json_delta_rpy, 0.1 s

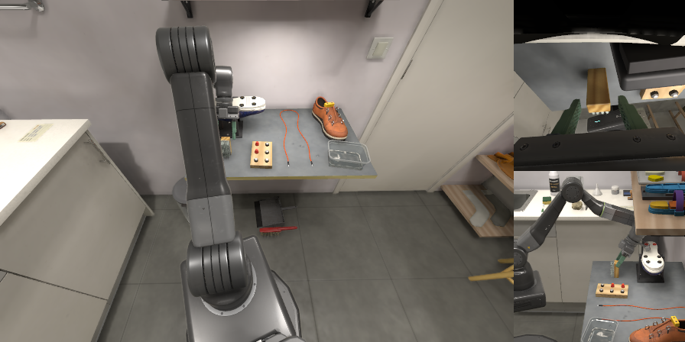R 554 -143 88, -45 18 -87, -38 -92 0, 57. Camera -95 -29 608, 61 -24 -75, -36 -93 0

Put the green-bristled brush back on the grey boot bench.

{"arm": {"position": {"x": -2.6, "y": 1.3, "z": -5.0}}}
